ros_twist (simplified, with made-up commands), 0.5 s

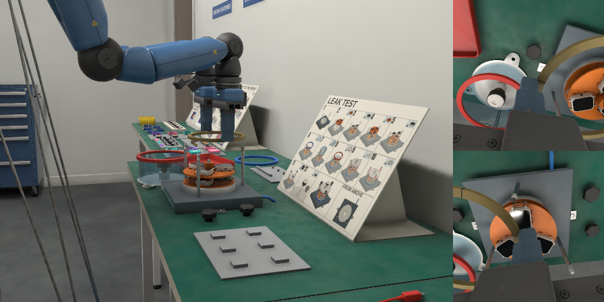R 499 -163 165, -1 -2 -100, -4 -100 2, 0. L 506 12 165, 0 2 -100, -4 -100 -2, 0. Base. Camera 32 -1252 342, 39 91 -18, 92 -39 1

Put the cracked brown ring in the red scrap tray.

right_twist: {linear: {x: 0.000, y: 0.000, z: 0.000}, angular: {x: 0.00, y: 0.00, z: 0.00}}
right_gripper: {position: 0.000}
left_twist: {linear: {x: 0.000, y: 0.000, z: 0.000}, angular: {x: 0.00, y: 0.00, z: 0.00}}
left_gripper: {position: 0.000}
cmd_vel: {linear: {x: 0.136, y: 0.122}, angular: {z: 0.301}}
